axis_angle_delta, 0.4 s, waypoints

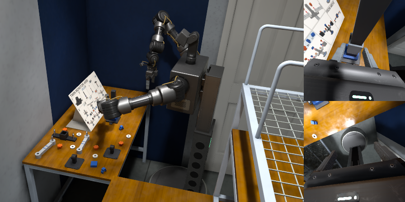R 330 -81 1082, 0 0 -100, 0 -100 0, 110. L 548 98 905, 13 -81 -58, -99 -16 0, 51. Base. Camera -217 1678 2013, 25 -83 -50, -94 -33 7

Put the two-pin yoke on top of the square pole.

right position: -0.1 0.1 0.0
left position: 0.5 10.8 -0.2; rotation: 0.41 0.30 0.86 16.9; gripper: 6.0
base: 0.0 0.0 0.0
